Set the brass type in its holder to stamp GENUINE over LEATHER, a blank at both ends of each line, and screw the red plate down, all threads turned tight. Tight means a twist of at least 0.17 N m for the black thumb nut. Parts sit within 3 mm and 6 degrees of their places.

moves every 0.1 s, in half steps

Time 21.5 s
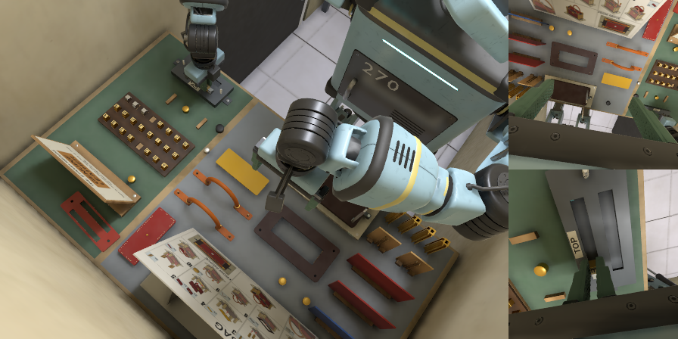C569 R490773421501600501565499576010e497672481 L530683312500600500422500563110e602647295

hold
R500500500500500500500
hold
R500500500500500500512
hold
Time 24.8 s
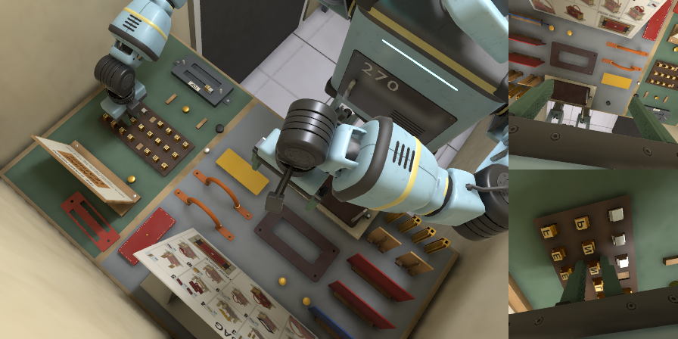C569 R439776394500600500564500576022e484692449 L529683312500600500422500563110e602647295

hold
R500500500498500499478
hold
hold
hold
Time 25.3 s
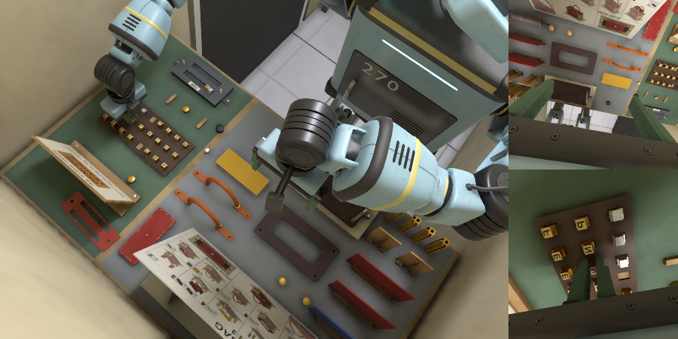C569 R439776394500600500564500577010e484692449 L529683312500600500422500563110e602647295

R500496500
R500484500
R502470501
R514462510502500501500
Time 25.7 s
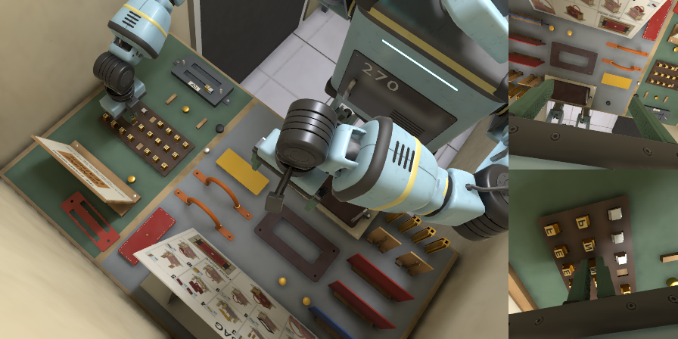C569 R439772394500600500565500576010e484690451 L529683312500600500422500563110e602647295

R532462519502500499500
R557476535503500497500
R577492549504500495500
R588500556504500495500
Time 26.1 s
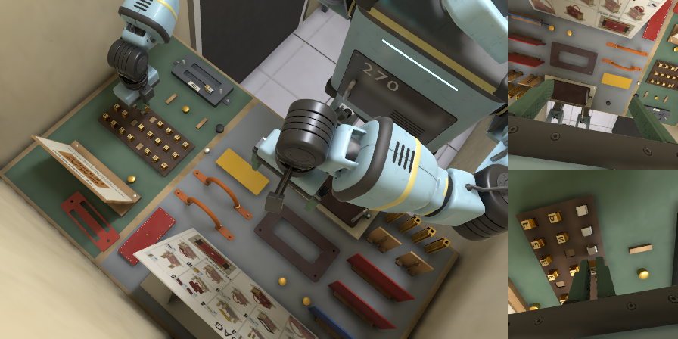C569 R450767401501600502564498576010e487685462 L529683312500600500422500563110e602647295

R592500555505500495500
R592500555505500495500
R590500555505500495500
R588500554504500495500
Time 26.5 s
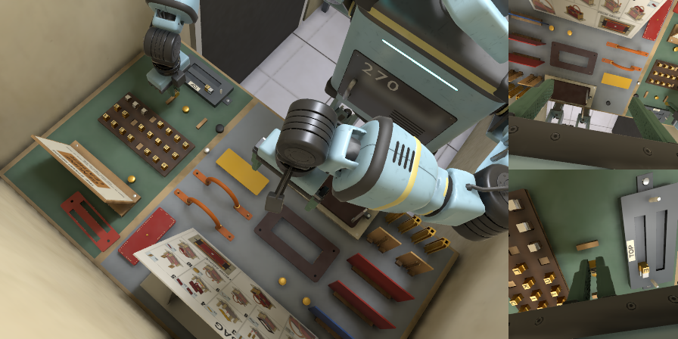C569 R471766413504600505564494576010e493677475 L529683312500600500422500563110e602647295

R587502554504500495500
R571504543503500497500
R548508530503500497500
R526516518
